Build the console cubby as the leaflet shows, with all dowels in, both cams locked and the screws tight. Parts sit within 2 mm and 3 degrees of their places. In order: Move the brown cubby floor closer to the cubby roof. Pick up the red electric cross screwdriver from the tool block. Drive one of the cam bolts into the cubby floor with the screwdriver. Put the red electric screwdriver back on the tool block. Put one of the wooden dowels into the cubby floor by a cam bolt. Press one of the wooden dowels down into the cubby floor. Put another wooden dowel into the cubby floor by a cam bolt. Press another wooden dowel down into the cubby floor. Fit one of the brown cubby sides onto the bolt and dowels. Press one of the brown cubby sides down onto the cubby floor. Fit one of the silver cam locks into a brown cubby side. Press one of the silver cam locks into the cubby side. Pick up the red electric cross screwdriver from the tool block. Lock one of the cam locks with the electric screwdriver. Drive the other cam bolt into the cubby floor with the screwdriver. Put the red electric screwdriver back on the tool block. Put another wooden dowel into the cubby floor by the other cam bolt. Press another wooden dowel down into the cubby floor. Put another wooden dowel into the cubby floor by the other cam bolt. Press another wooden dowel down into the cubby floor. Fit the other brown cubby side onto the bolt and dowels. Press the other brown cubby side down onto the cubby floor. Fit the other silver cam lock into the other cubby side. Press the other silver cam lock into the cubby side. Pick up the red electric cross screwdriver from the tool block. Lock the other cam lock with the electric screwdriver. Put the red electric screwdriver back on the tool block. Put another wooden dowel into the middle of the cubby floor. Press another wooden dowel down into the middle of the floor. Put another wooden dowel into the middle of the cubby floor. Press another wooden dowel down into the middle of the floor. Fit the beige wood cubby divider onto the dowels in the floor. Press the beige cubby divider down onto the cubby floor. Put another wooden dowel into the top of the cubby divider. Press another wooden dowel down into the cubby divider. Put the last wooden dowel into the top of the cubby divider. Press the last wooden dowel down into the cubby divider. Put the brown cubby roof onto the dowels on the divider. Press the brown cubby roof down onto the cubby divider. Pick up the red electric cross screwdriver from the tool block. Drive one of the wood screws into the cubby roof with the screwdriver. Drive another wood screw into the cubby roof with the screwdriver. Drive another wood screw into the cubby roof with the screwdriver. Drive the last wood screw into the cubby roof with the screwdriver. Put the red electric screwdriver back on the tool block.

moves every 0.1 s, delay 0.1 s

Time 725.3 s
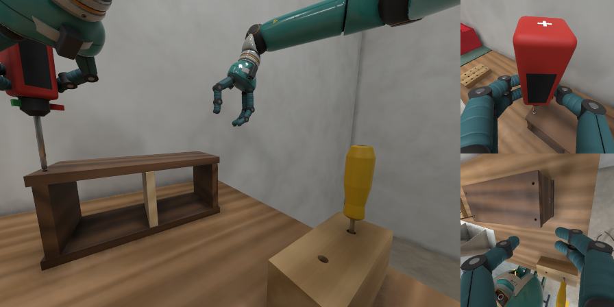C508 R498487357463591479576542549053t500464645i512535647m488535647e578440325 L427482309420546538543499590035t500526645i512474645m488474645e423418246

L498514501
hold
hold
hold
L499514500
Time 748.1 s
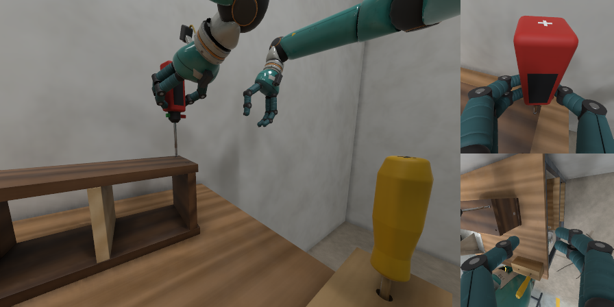C508 R519487370463591479576542549054t500464645i512535647m488535647e584443324 L466483346436546562569498573035t500527645i512475645m488475645e452430261

hold
L500515500
L500516500
hold
L500516501497502499500
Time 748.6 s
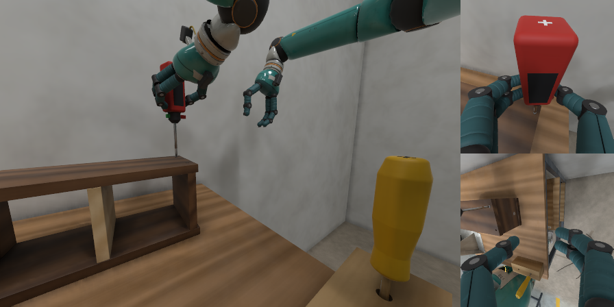C508 R519487370463591479576542549054t500464645i512535647m488535647e584443324 L466483345436546561568498573035t500527645i512475645m488475645e452431261

L500517501
L500517501
hold
L500518501
hold
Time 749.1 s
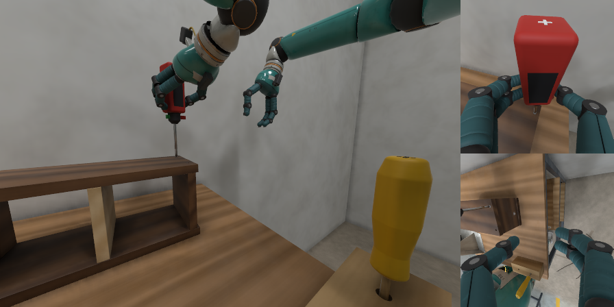C508 R519487370463591479576542549054t500464645i512535647m488535647e584443324 L466483346436546561568498573035t500527645i512475645m488475645e452431261

hold
hold
L501518501
hold
hold
